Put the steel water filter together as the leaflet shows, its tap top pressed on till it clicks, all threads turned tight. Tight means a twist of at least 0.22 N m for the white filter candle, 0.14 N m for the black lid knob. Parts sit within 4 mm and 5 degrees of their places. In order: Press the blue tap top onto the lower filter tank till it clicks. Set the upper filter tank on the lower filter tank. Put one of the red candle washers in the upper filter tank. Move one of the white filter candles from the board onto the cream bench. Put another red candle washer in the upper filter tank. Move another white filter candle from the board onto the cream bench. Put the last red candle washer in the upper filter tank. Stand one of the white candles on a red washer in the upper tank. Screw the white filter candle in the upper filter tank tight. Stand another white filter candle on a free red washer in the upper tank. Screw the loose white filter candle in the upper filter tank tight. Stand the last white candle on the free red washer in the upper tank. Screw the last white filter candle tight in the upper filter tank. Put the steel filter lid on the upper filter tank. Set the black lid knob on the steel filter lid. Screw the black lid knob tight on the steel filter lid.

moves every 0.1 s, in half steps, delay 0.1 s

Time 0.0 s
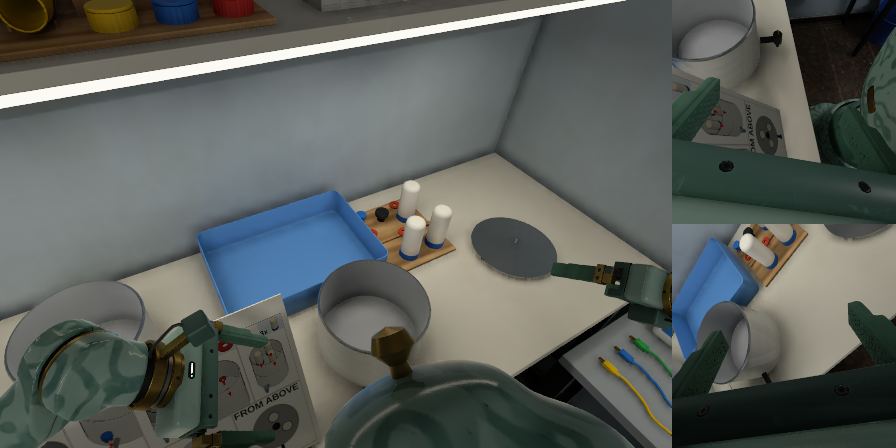C544 R600620346471566570591541500110e647639272 L480627305573565520516512402110e392632258

hold
R500498500
R498496504501502503500
R497492507504504506500
R494488513507506510500
R489484519509508515500
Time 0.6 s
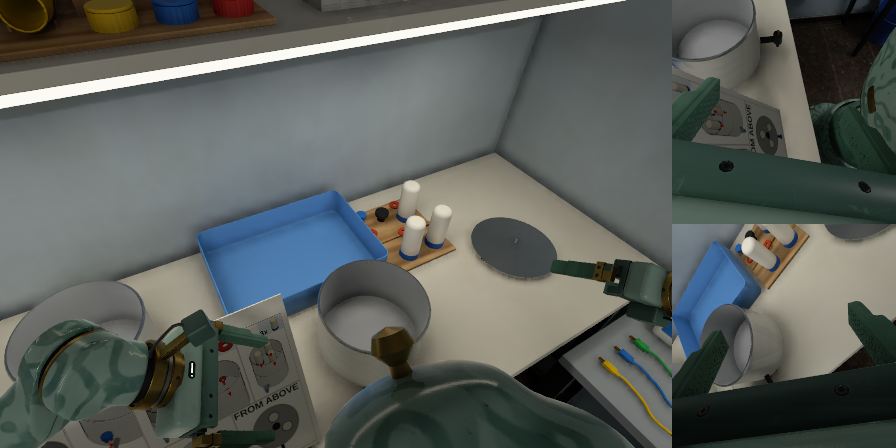C544 R599618348470563572589545499110e647639273 L480627305573565520516512402110e392632258

R487478525511510520500
R484470530514512524500e495504511
R483462534517512525500
R481454537520512529500
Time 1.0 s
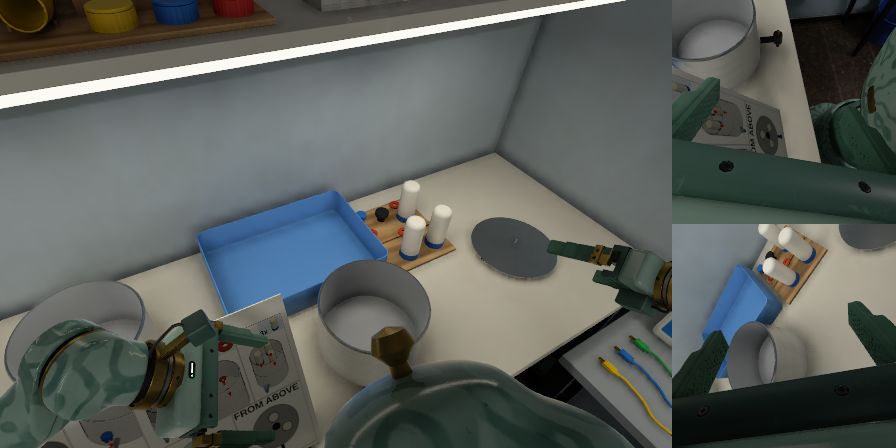C544 R596613353467552579582557496110e645640276 L480627305573565520516512402110e392632258

R479444541524512535500e488512521
R478434540528512539500e488510521
R477426538530510540500e487512525
R474416534537506541500e482512529
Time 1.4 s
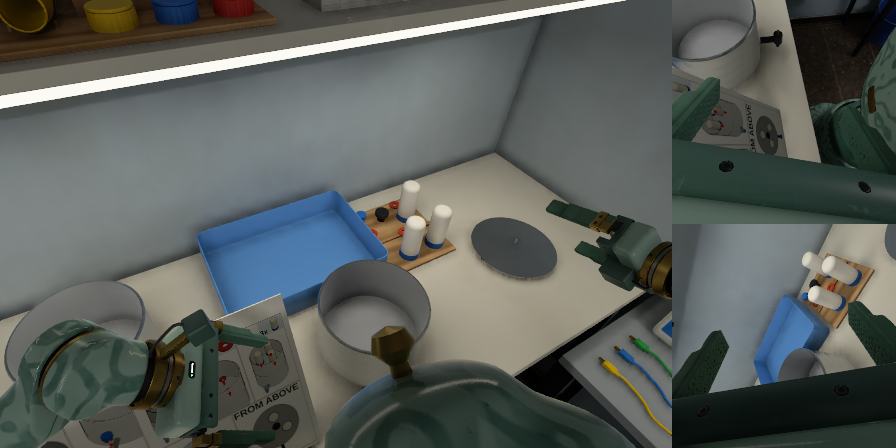C544 R592601362464528589564577502110e643642281 L480627305573565520516512402110e392632258

R470404528540502542500e483512532
R467394516544496544500e480512535
R462386503549492542500e479510537
R457386489551484543500e477508538
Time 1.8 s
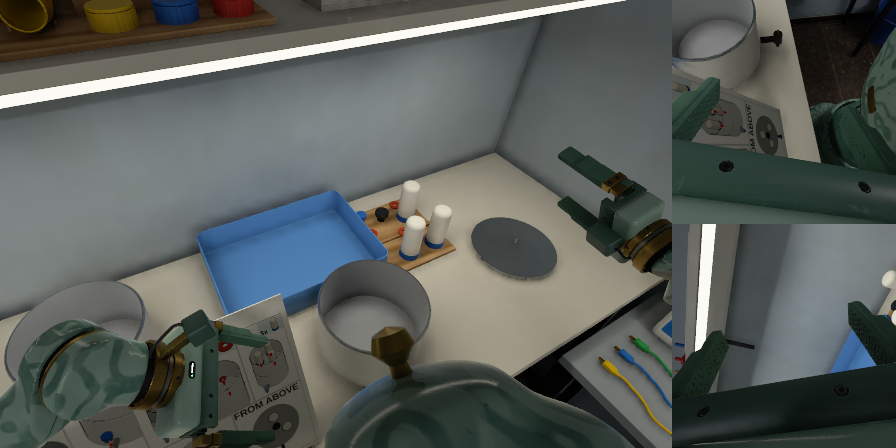C544 R585580368461489592538588527110e640643289 L480627306573565520516512402110e392632258

R449392477548474545500e476506540
R443398466543462546500e474502543
R434408451541452540500e474498543
R424422440538442537500e473494545
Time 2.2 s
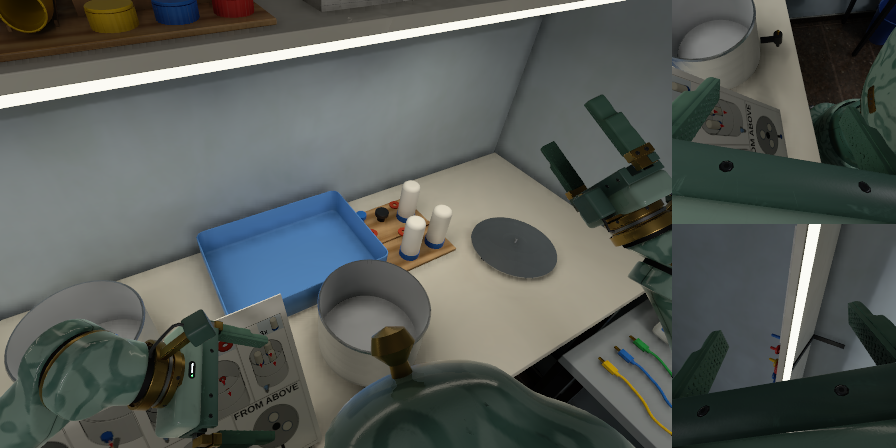C544 R574558363454448572501580559110e635643298 L480627305573565520516512402110e392632258

R417442432531430529500e473492545
R412460423525424518500e476488544
R413468400534430502500e479478543 L501498498
R415478376550446485500e481472542
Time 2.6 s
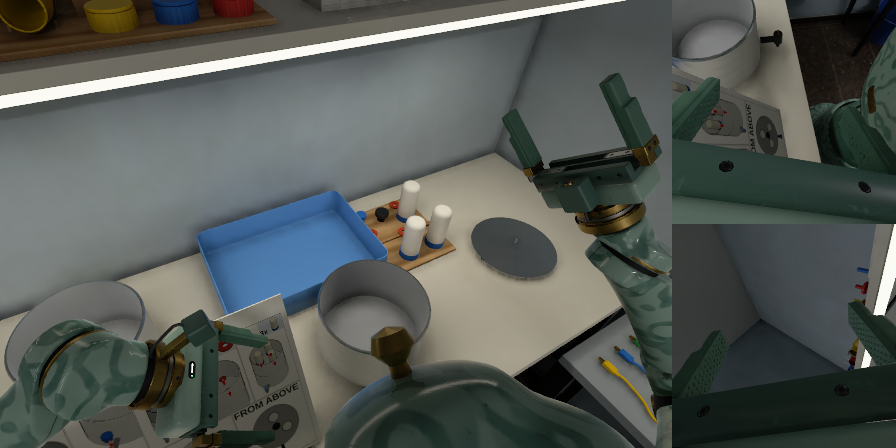C544 R555546348440426530455563564110e629640308 L480627306573565520516512402110e392632258

R414498360559454472500e481466542
R413528367557460460500e485462539
R415558381553464449500e485458537
R422582401549470441500e484456535
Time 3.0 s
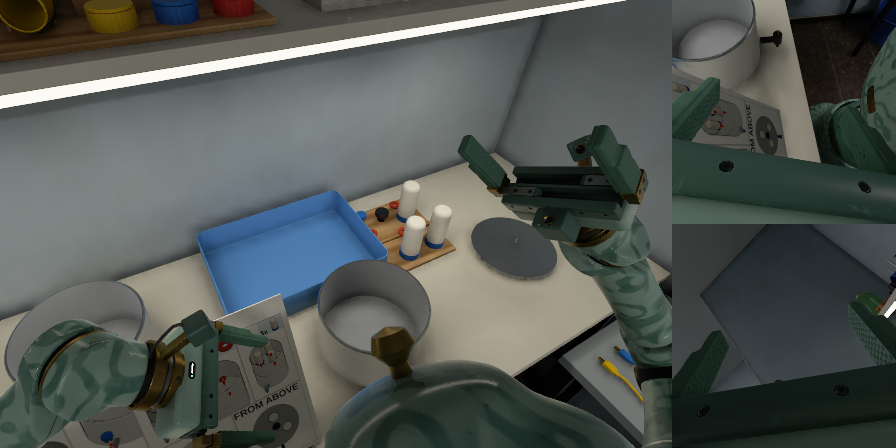C544 R537548320422441479445547569110e625633316 L480627305573565520516512402110e392632258

R428602422545478435500e485452533
R438616448541486428500e486450531
R450622475535496426500e485448528
R465622500532508424500e487448525
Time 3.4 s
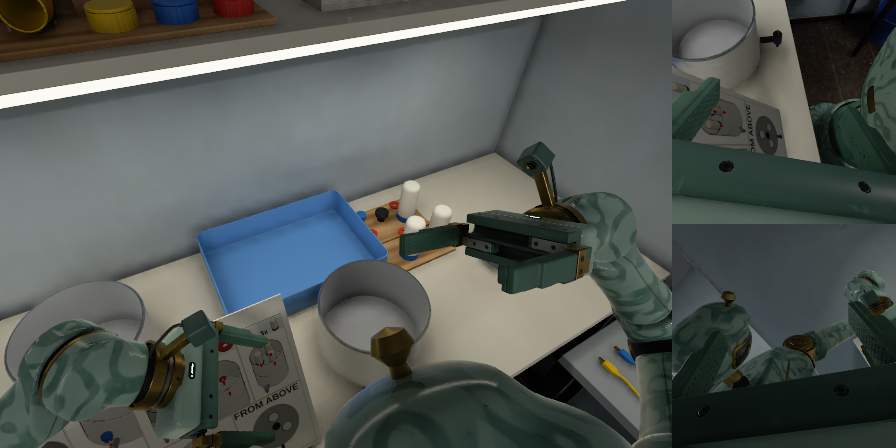C544 R522571306410493456458549577110e622623323 L480627305573565520516512402110e392632258

R479616521529518425500e488448521
R492604542527526429500e487446518
R505588557524534436500e487444514
R516574566520540441500e492452512
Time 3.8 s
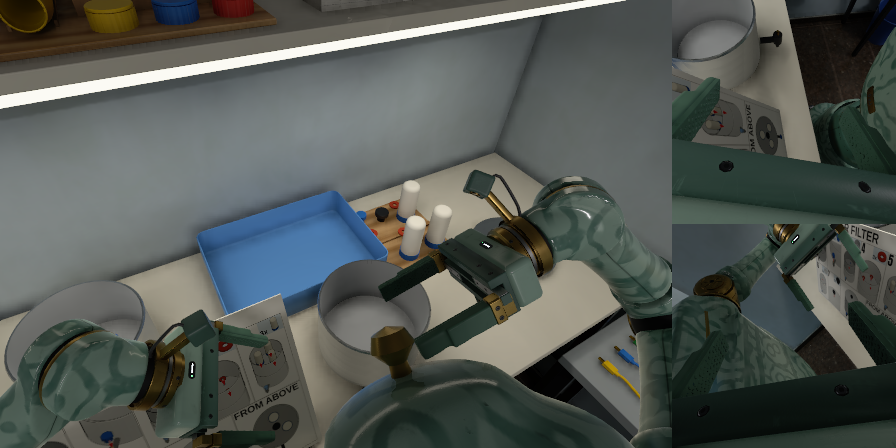C544 R518594312416547473496545589110e619613327 L480627305573565520516512402110e392632258

R525558571519546447500e491450509
R532540571519550454500e490452508
R535528568517552462500e491454505
R537516565517550468500e492456503
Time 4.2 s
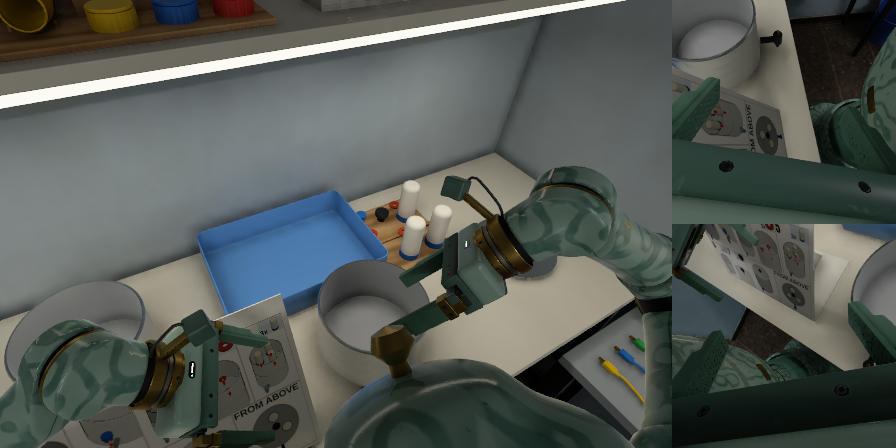C544 R523606327436577506542527587110e618603328 L480627305573565520516512402110e392632258

R539506559516548474500e493460501
R538498552513548480500e495468502
R535492544513544486500e494468499
R532490536511538490500e499472497
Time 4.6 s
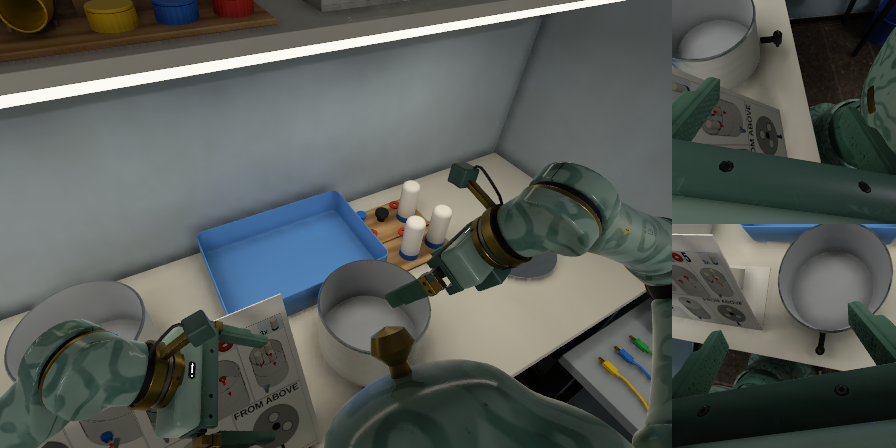C544 R532607339458584533573510567110e617596328 L480627305573565520516512402110e392632258

R528488530510534492500e496474498
R524488524510530493500e496480500
R520488520508524497500
R516492514507518499500
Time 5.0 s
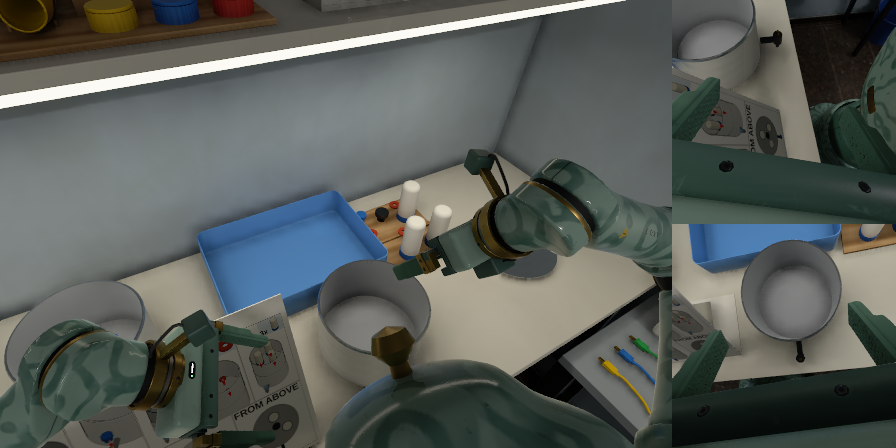C544 R537605346472583548588502548110e616591328 L480627305573565520516512402110e392632258

R512494508505514498500
R505496502503508499500
hold
hold
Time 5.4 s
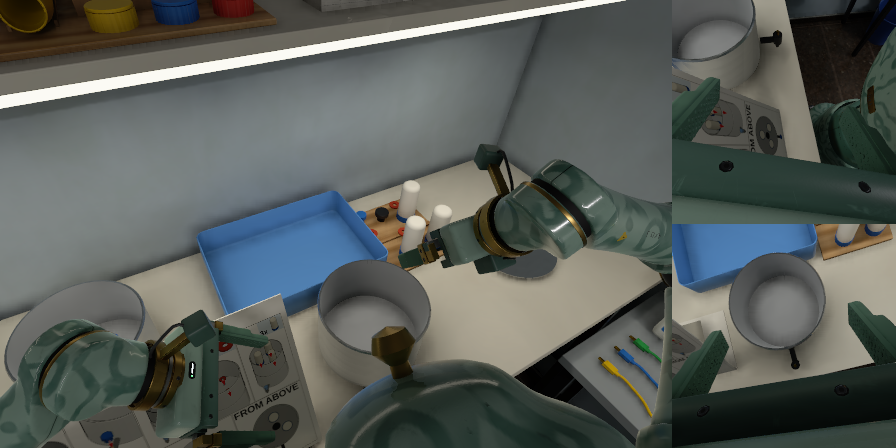C544 R539604347477582553592500540110e616590327 L480627305573565520516512402110e392632258

hold
R508512521500504500500 L500482500
R515528544500508500500 L500464500
R522546569500510500500 L500446500
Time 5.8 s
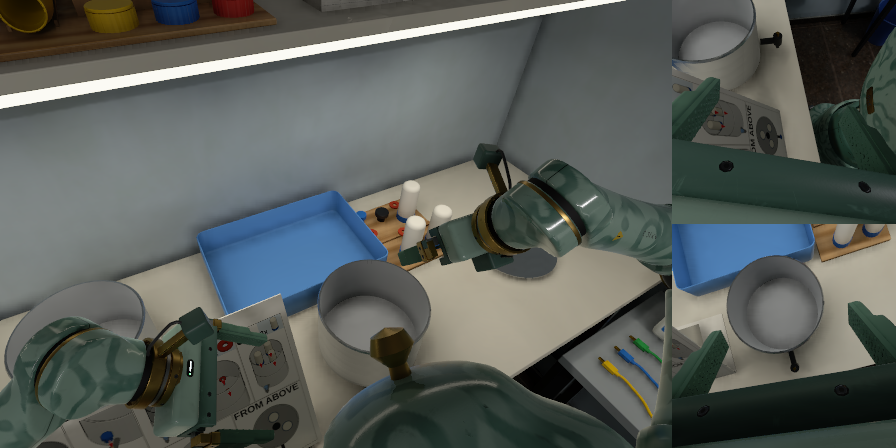C544 R541608354479582553593500537110e618592327 L480622305573565520516512402110e392630260

R526556584500512500500 L502434501
R529558587500516500500 L501430498
R529556583500516500500 L501436498
R522544567502512501500 L501448498
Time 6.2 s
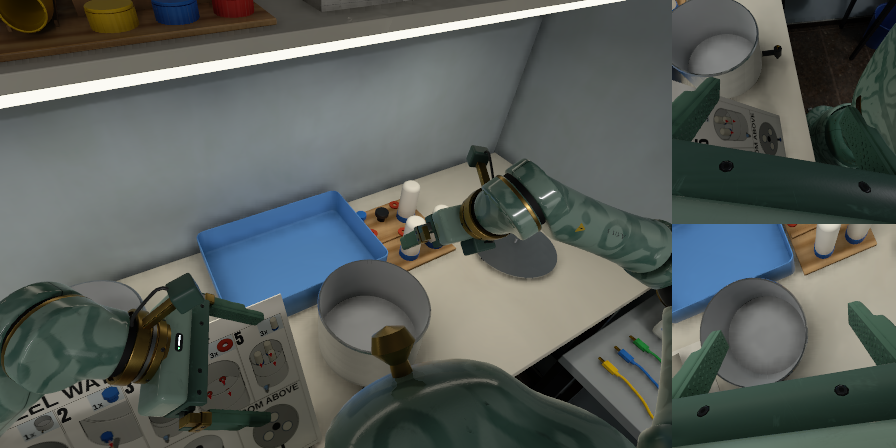C544 R547619370485583554596500528110e620600326 L480609305573566520516512402110e393622268

R515530549502508501500 L500464500
R508516526 L500480500
hold
hold
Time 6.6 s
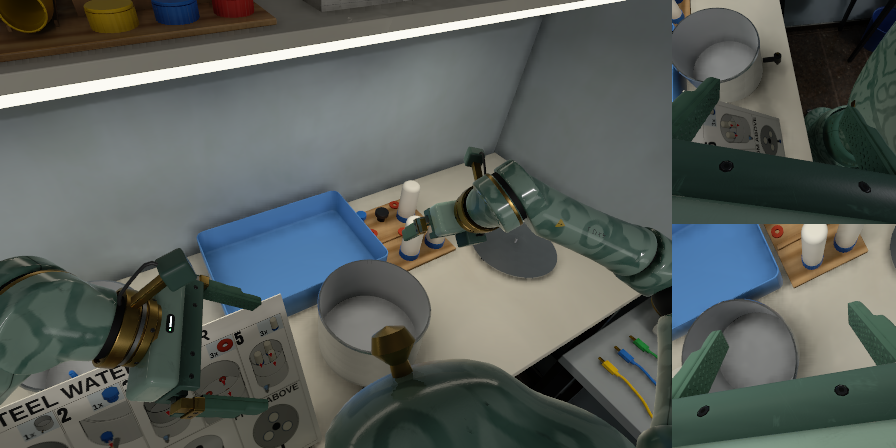C544 R549624377486582555597500524110e621603326 L480604306573566520516512402110e394619271

hold
L501500498
hold
R501496498
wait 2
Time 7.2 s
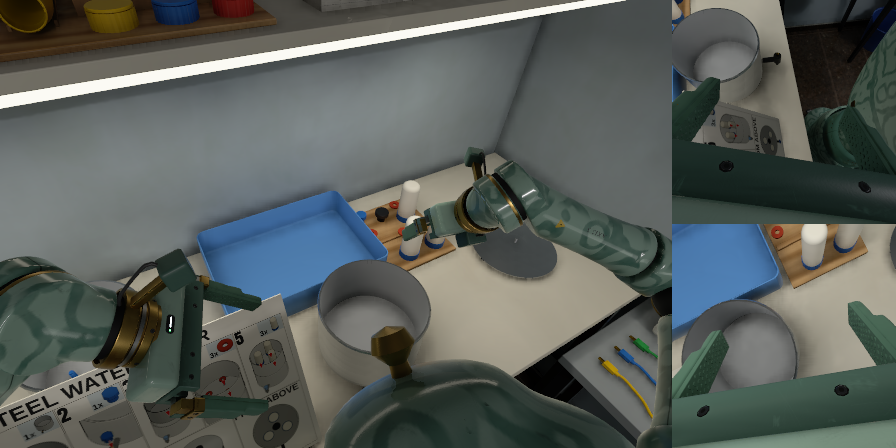C544 R549623377486582555597500524110e621603326 L480604305573565520516512402110e394619270

L501500498
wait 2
L501498498 B502494506
B505484517
R502502501 B510472531
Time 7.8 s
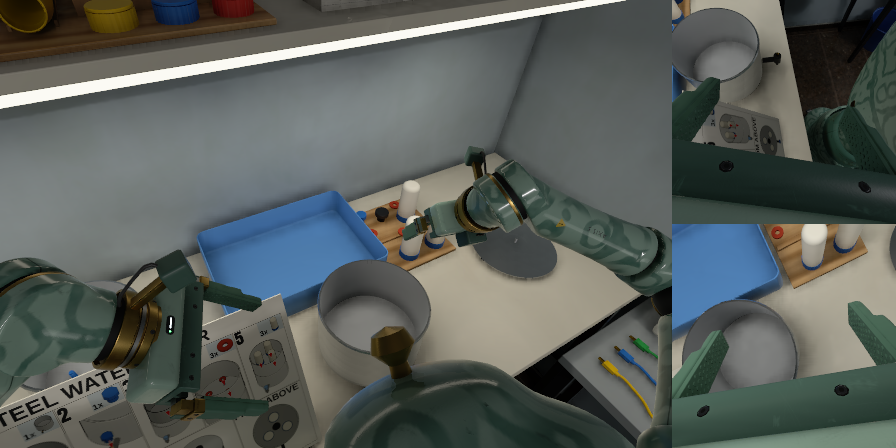C544 R548623377486582555597499525110e621603330 L480604305573565521517512402110e395619269

L505500503500500500500 B514461542
B517453550
B519446558
B521442563
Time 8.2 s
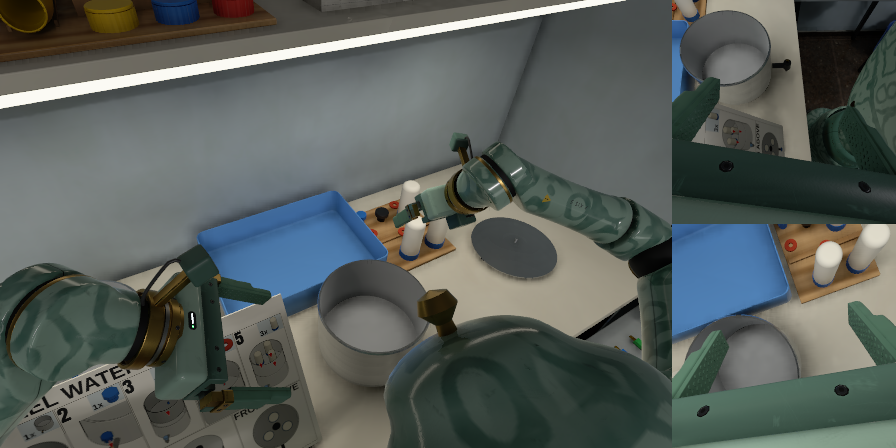C544 R543623392477582552592500540110e622603355 L487604311569565532532512406110e407619262

B523439567
B523440566
B522441564
B520445559
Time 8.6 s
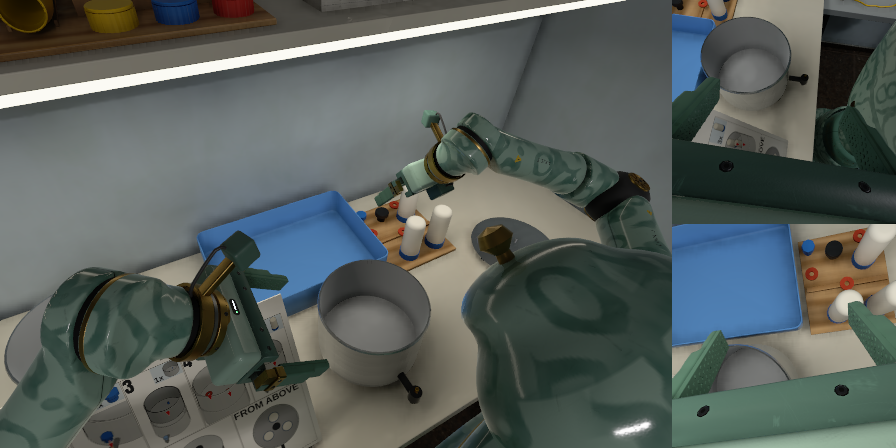C544 R534624408469582548583500555110e617603388 L493605318562565543548512413110e425619255

B518452552
B514461542
B510471531
B506482520
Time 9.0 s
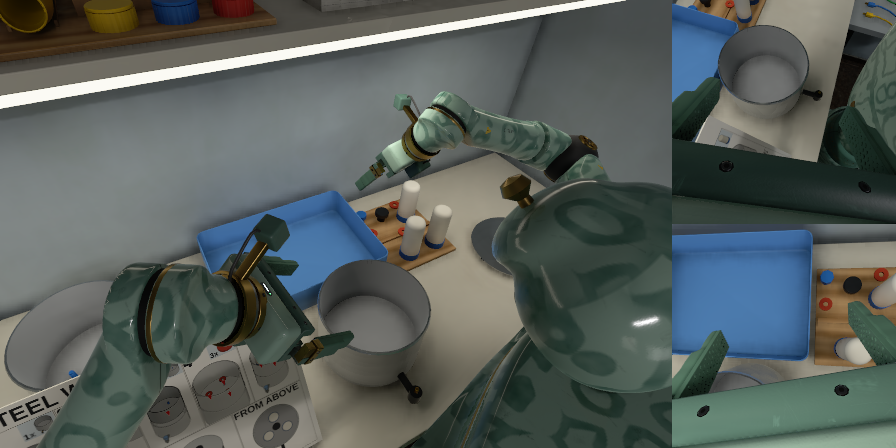C544 R524624420462582542574500567110e611603410 L497605325555565552560512421110e438619252

hold
hold
R499500498500498500493 B500500500
R501516514499492496500
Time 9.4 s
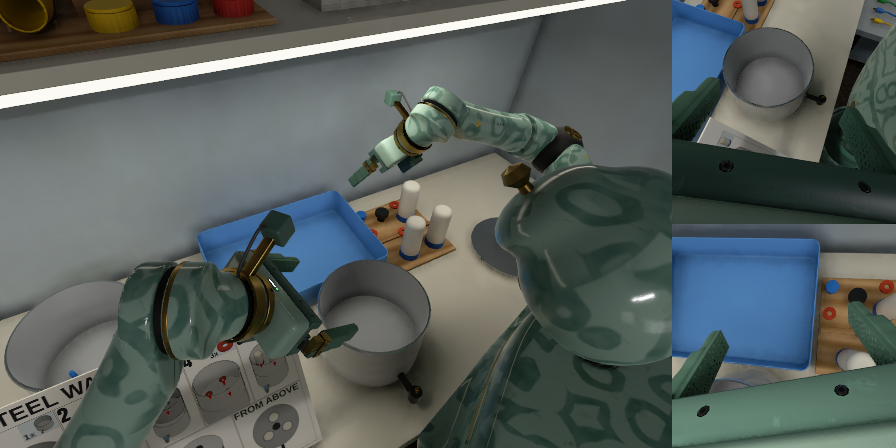C544 R522623421461582542573500569109e610603412 L497604325554565553562512423110e439619252

R502534536496484491486
R500550554495472486500
R500562564494464485486
R501570572493460483500
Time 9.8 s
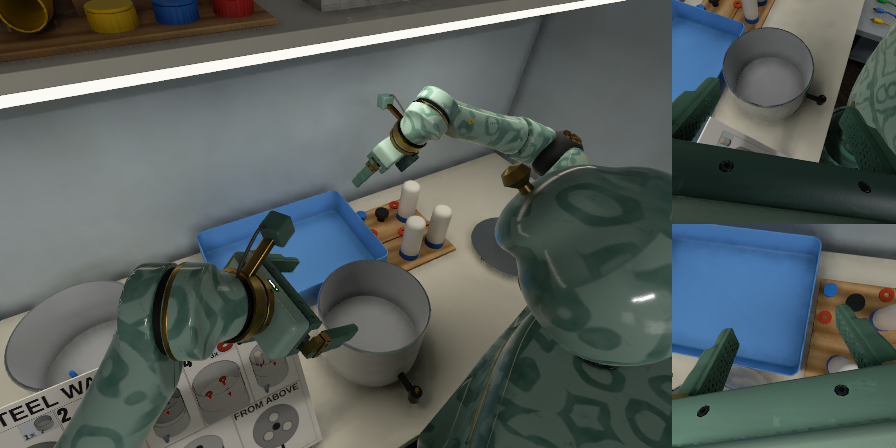C544 R522632430462586533561497580076e612608412 L497605325554565553562512423110e439619252

R502572573494458485487
R501576572493458488500
R500578567493462490490
R500584560495466494500
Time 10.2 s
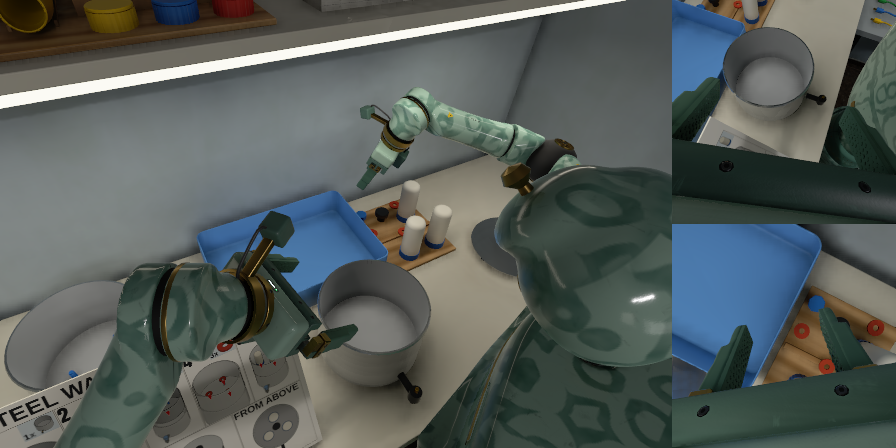C544 R523649445464592516533497594052e607612412 L498605325554565553562512423110e439619252

R501592552496470495496
R500594537498478497500
R499592523498486497500
R500574510
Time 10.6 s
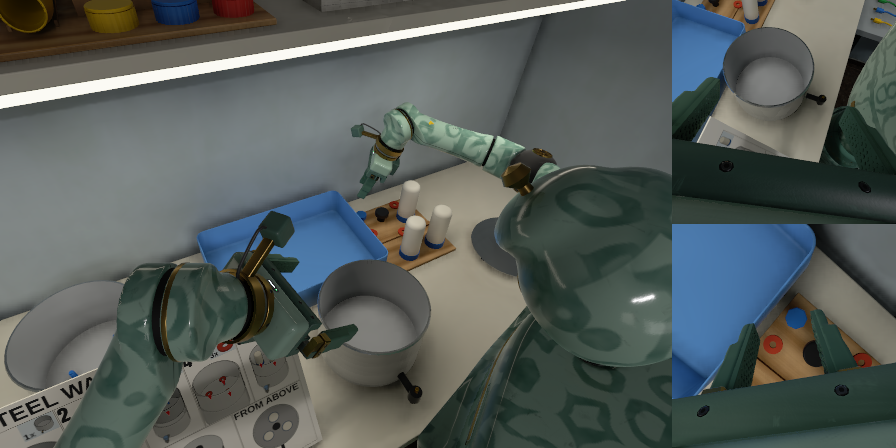C544 R523668455466594505514500599048e600619411 L498605325554565553562512423110e439619252

R500550503500498500500
R500526500
hold
hold
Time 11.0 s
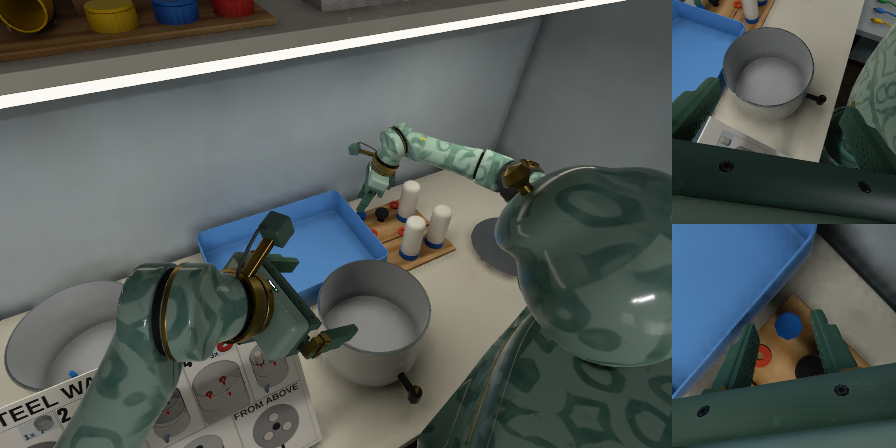C544 R523678456466594504512500599048e599622410 L498604325554565553562512423110e439619252

hold
R503518500501492502500
R507538500501486502500
R506548498500490500500
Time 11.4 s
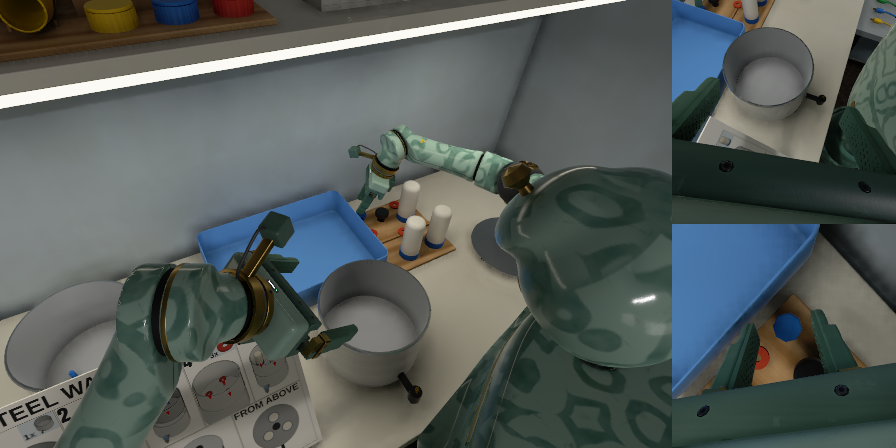C544 R524684456466594502506500600048e599624410 L498605325554565553562512423110e439619252

R503544500500494500500
R502538499
R500530500
R500516500
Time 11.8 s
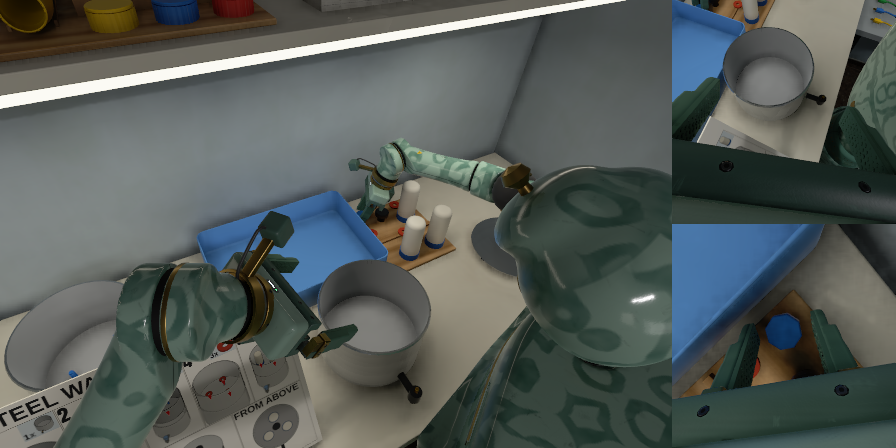C544 R524691456466594501504500600048e596628408 L498605325554565553562512423110e439619252

R500504500
hold
R502498499500500500460
R502498499500500500460
R502500499500500500464
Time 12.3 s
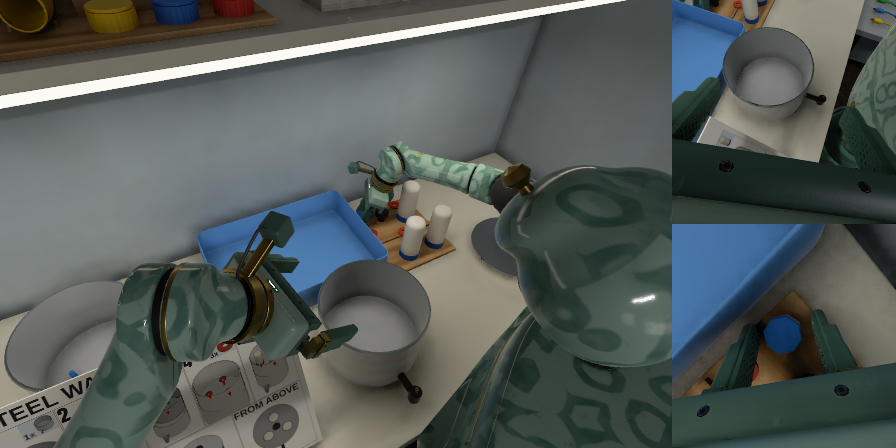C544 R524692456466594501504500600030e596628408 L498604325554565553562512423110e439619252

hold
hold
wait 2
R502470499
R500440497
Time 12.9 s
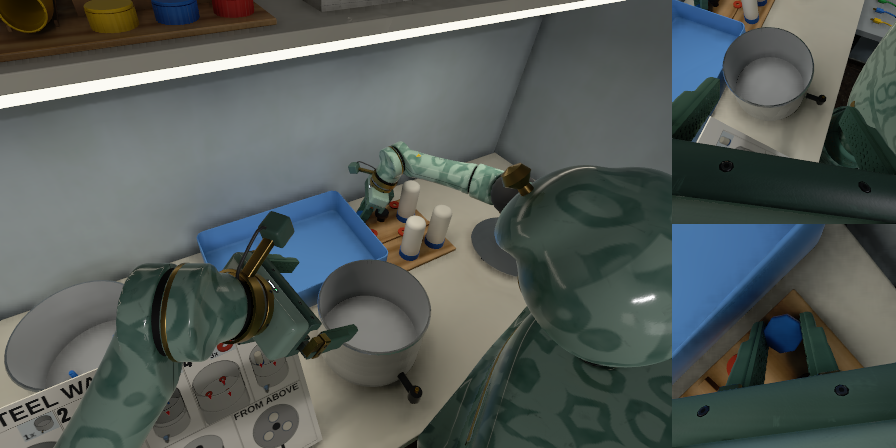C544 R524687456465594502504500600030e597627409 L497605325554565553562512423110e439619252

R500410487
R503394473
R507388455500502500500
R508398437500504500500
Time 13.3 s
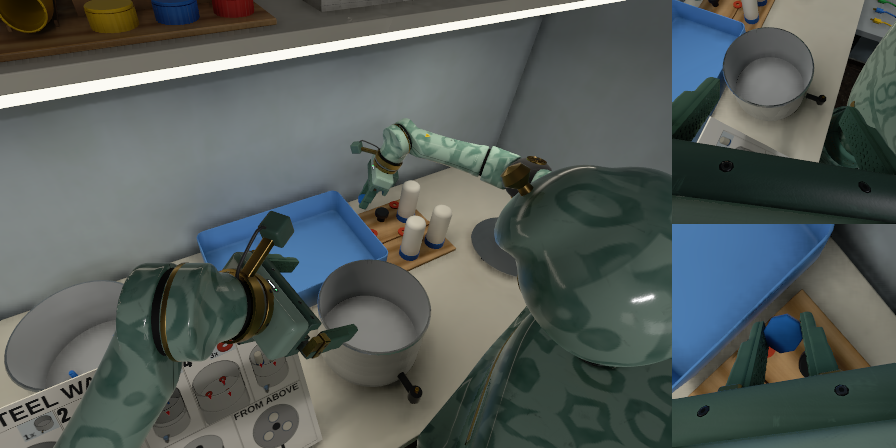C544 R524669451465594503505499600030e604618411 L497605325554565553562512423110e439619252

R509408418499504498500
R509420404497504500500
R510430396497504500500
R512434392499504498500
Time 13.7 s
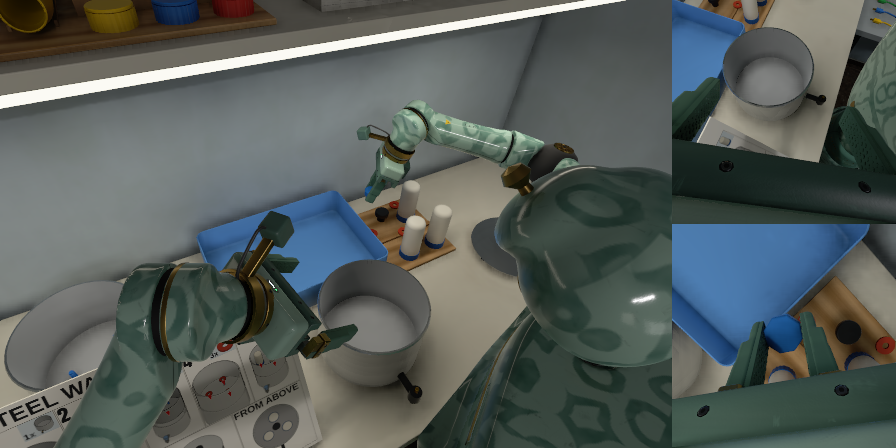C544 R526649429466594504509499600030e613611412 L498605325554565553562512423110e439619252

R512436392499506498500
R510438393
R510438393497504500500
R510436393497506500500
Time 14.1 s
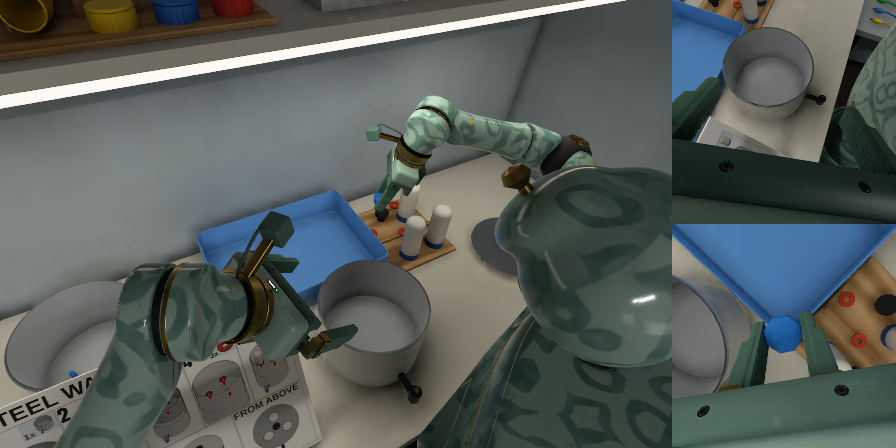C544 R528637409466594505513499599030e615606412 L498605325554565553562512423110e439619252

R510436393499506498500
R510438393499504498500e461472504
R510436393500504500500
R510436393500504500500
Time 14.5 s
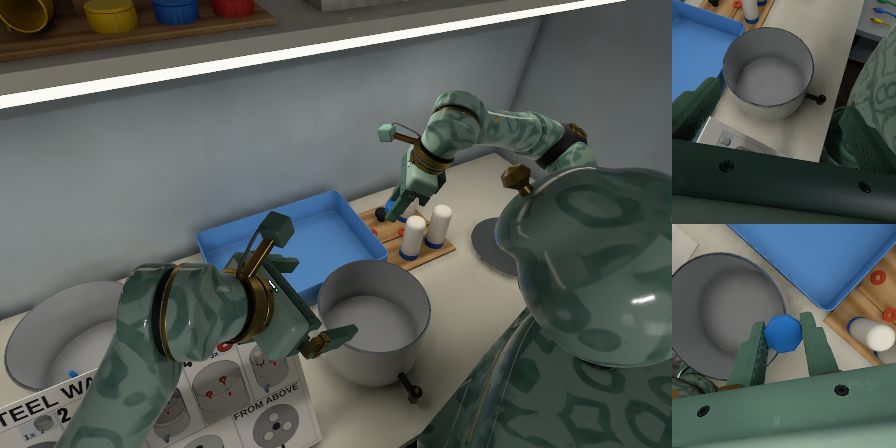C544 R530624387466594507517499599030e608600412 L498605325554565553562512423110e439619252

R510438396499504498500
R509442401499506498500
R508452420
R506466441
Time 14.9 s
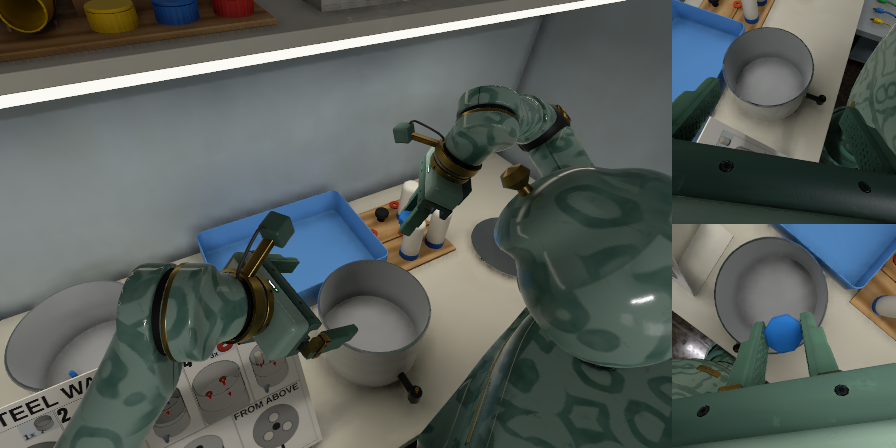C544 R531612367466594508521499598030e595589410 L497605325554565553562512423110e439619252

R503482468
R500494490498502501500
hold
R502500499500500500500
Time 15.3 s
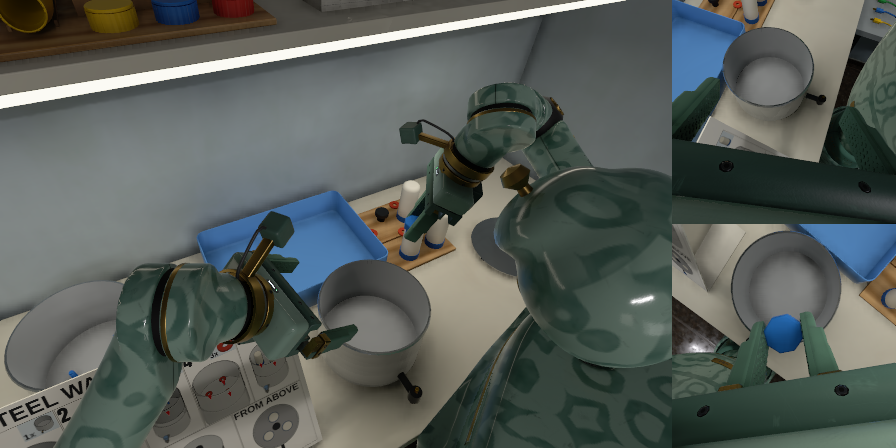C544 R532609363466594508521500598030e591587409 L498605325554565553562512423110e439619252

R502498499
R500492497e503490498 L502492499e501488492
R500480497e511474494 L503480498e502470486
R503466498e518458491 L502466496e504456482
R503456498e520448490 L502458496501500502500e505448484
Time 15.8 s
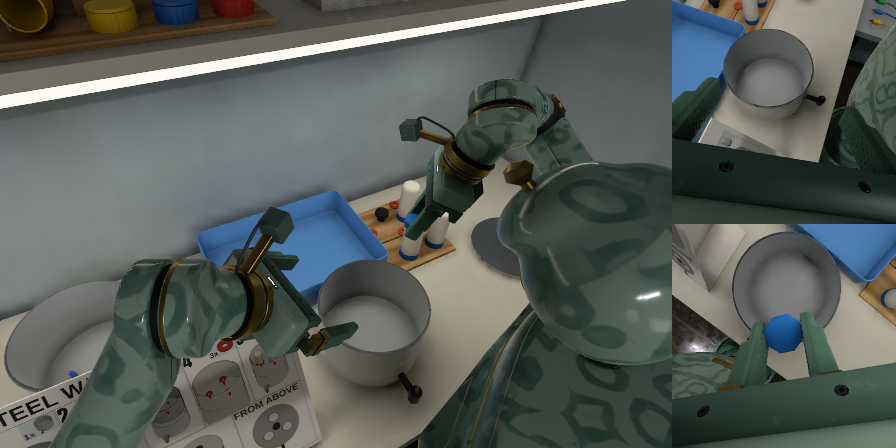C544 R532607362466594508521500598030e593581408 L498602325554565553562512423110e439614250

R502448499501500502500e519442489 L502448499e506442488
R502450499e516446488 L500448500e507444490
R502452499e514448489 L502454499e509448488
R500458500e514452489 L502458499e508452487
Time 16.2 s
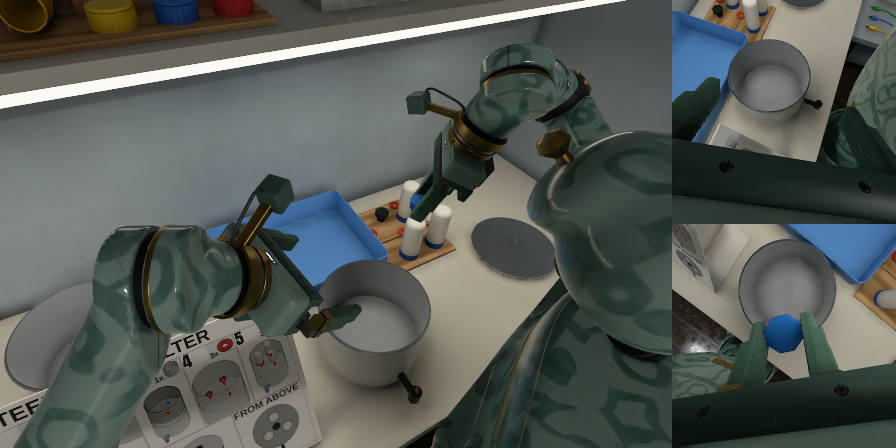C544 R532596362466594508521499598030e597569406 L498591325553565554562513423110e441601248

R500458500e513454490 L500458500e507452490
R500458500e511454492 L500458500e507454490
R500458500e511454492 L500458500e507454490
R502456499e511452492 L500456500e506452491
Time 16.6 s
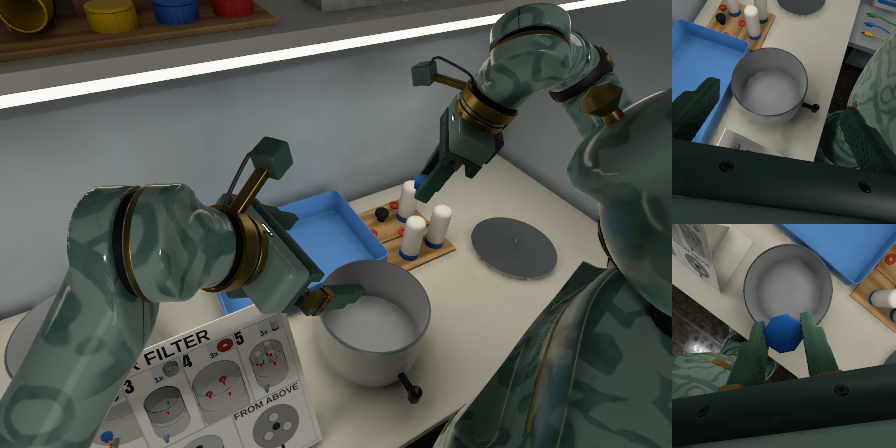C544 R532586362466594508521499598030e599559404 L498582325554565554562513423110e443591245

R502456499e510454493 L500456500e505452494
R500458500e508456491 L500458500e507454492
R500460500e508456494 L500460500e506456491
R500456500e510452493 L500456500e506452491
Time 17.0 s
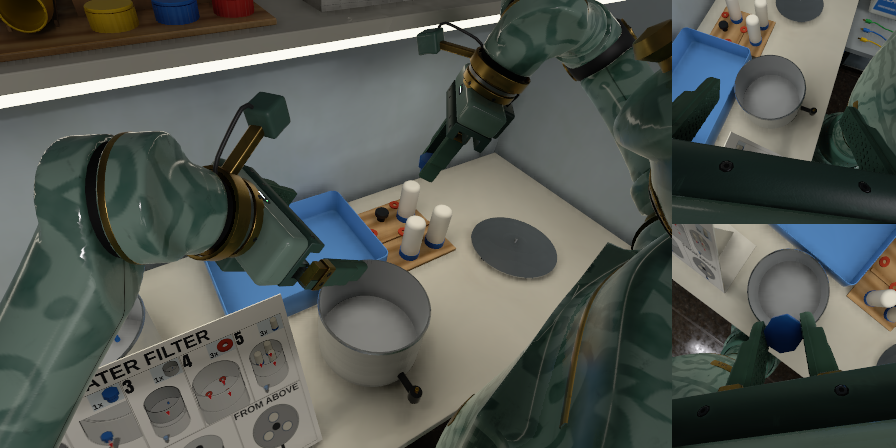C544 R532577362466594508521499598030e601549402 L498572325554565553562512423110e444581244

R500456500e510452493 L500456500e504452492
R500462500e508458494 L500462500e504458492
R500472500499500498500e506464495 L500472500499500498500e506464491
R498484501e506474498 L500482500e504474489
